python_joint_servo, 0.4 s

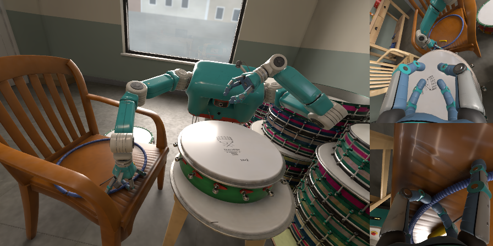R joints 100 57 -84 54 -83 73 -38, 684 -368 401, -1 0 -100, -55 -84 0, 6, tips 0 -10 110, 90 0 113, 0 10 110, -89 0 115. L joints 109 47 -36 125 -106 78 -51, 477 -21 773, 40 -72 -57, -88 -47 -2, 37, tips 0 25 123, 25 0 123, 0 -25 123, -26 0 123. Torso joints 9. Camera 1123 -128 959, -88 -7 -46, -14 98 11
right.servo_j([1.742, 0.992, -1.468, 0.946, -1.443, 1.281, -0.661])
right.gripper.move(0.006)
right.move_thumb(0.000, -0.010, 0.110)
right.move_index(0.090, 0.000, 0.113)
right.move_middle(0.000, 0.010, 0.110)
right.move_ring(-0.089, 0.000, 0.115)
left.servo_j([1.902, 0.821, -0.626, 2.184, -1.841, 1.354, -0.894])
left.gripper.move(0.037)
left.move_thumb(0.000, 0.025, 0.123)
left.move_index(0.025, 0.000, 0.123)
left.move_middle(0.000, -0.025, 0.123)
left.move_ring(-0.026, 0.000, 0.123)
torso.move(0.009)

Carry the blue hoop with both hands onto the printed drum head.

right.servo_j([1.753, 1.085, -1.422, 1.069, -1.410, 1.259, -0.641])
right.gripper.move(0.000)
right.move_thumb(0.000, 0.001, 0.102)
right.move_index(0.081, 0.000, 0.119)
right.move_middle(0.000, -0.007, 0.096)
right.move_ring(-0.085, 0.000, 0.118)
left.servo_j([1.903, 0.821, -0.625, 2.185, -1.841, 1.354, -0.893])
left.move_thumb(0.000, 0.025, 0.124)
left.move_index(0.026, 0.000, 0.123)
left.move_middle(0.000, -0.025, 0.124)
left.move_ring(-0.025, 0.000, 0.123)
